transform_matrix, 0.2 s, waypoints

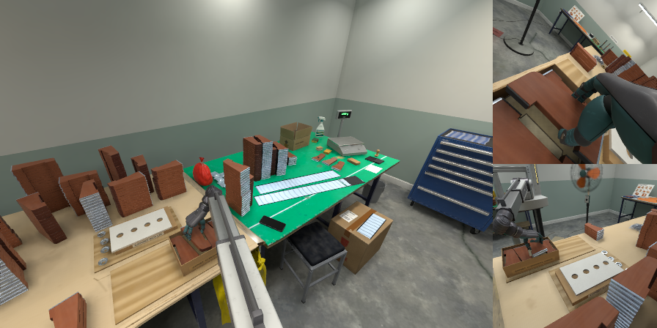R 706 -201 112, 1 18 -98, 0 98 18, 59, tips 15 8 123, 23 82 123, 6 82 123, -8 28 64, -17 31 57. Base. Camera 19 106 904, 63 -62 -48, -70 -71 0
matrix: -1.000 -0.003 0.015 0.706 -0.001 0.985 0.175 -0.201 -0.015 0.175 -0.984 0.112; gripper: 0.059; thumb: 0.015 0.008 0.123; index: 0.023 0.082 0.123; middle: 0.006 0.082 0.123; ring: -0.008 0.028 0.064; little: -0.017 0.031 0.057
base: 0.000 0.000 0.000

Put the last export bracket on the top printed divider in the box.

matrix: -1.000 -0.003 0.015 0.706 0.000 0.985 0.174 -0.200 -0.016 0.174 -0.985 0.090; gripper: 0.044; thumb: 0.016 0.041 0.114; index: 0.022 0.063 0.121; middle: 0.006 0.064 0.119; ring: -0.009 0.029 0.063
